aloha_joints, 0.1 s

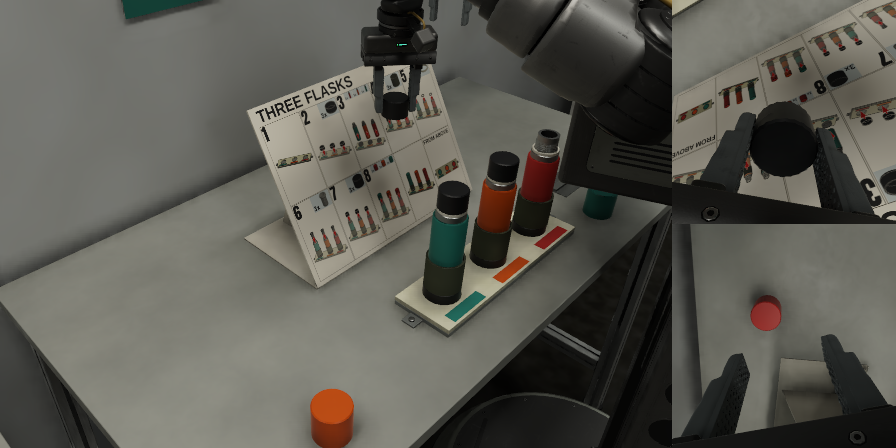R joints 131 53 -126 121 -77 19 64, 442 -381 269, -1 0 -100, -100 3 1, 56. L joints 115 0 -104 111 -68 19 142, 416 -1 241, -1 1 -100, 86 51 0, 43. Torso joints 760. Base. Camera 102 911 687, 34 -74 -58, -91 -42 0
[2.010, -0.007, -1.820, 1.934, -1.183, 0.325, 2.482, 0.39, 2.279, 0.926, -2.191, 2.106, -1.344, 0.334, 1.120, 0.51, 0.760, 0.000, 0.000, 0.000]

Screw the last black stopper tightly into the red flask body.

[2.017, -0.012, -1.810, 1.954, -1.185, 0.321, 2.507, 0.29, 2.294, 0.942, -2.189, 2.132, -1.350, 0.332, 1.131, 0.51, 0.760, -0.032, 0.000, -0.031]
